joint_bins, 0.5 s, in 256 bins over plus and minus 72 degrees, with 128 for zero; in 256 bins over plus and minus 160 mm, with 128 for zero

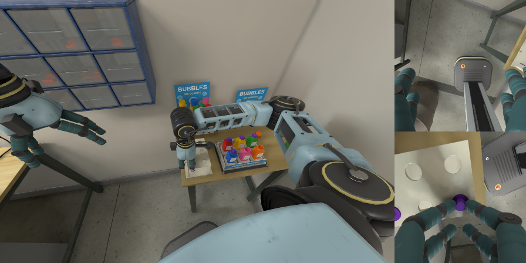R joints 72 45 -81 125 -103 94 105, 364 -118 99, 0 0 -100, -89 45 0, 10, tips 19 -12 132, 19 14 131, -19 11 131, -19 -13 131. L joints 119 44 -94 105 -65 100 -27, 423 154 316, 0 0 -100, 0 -100 0, 112, tips 19 66 131, 19 -66 131, -19 -66 131, -19 66 131. Torso joints 659. Base. Camera 123 -36 576, 58 -30 -76, -46 -89 0

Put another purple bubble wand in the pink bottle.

128 128 128 128 128 128 128 26 128 126 128 128 131 128 128 124 128 128 133 128 128 128 128 128 128 128 128 255 128 128 128 128 128 128 128 128 128 128 128 128 128 128 128 128
